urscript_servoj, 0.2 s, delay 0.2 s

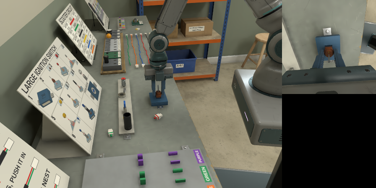R joints 21 37 15 122 -22 24 -92, 476 -58 46, -1 0 -100, -97 -24 0, 26. Torso joints 563. Base. Camera 404 759 567, 15 -83 -54, -99 -15 -4
servoj([0.3621, 0.6463, 0.2633, 2.1261, -0.3854, 0.4195, -1.6051])
rq_move(194)
set_torso([0.563])
set_base([0.000, 0.000, 0.0000])

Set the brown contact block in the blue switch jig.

servoj([0.3637, 0.6536, 0.2629, 2.1260, -0.3950, 0.4137, -1.6158])
rq_move(255)
